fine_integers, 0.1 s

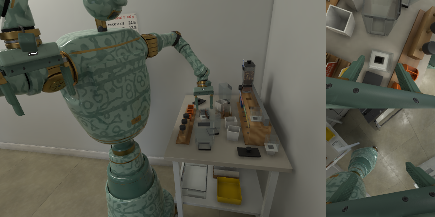R 250 -341 456, 0 0 -100, 0 -100 0, 110. L 274 417 91, 25 -35 -90, -82 -58 0, 70. Base. Camera 730 -490 610, -58 68 -45, 79 61 -10
24992,-34103,45581,-31408,19,46,11000,27406,41669,9092,25607,-13249,5750,7010,0,0,0

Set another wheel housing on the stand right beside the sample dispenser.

24984,-34114,45563,-31405,23,53,11000,27802,41117,7658,25612,-13249,5755,7010,-11,-15,-4
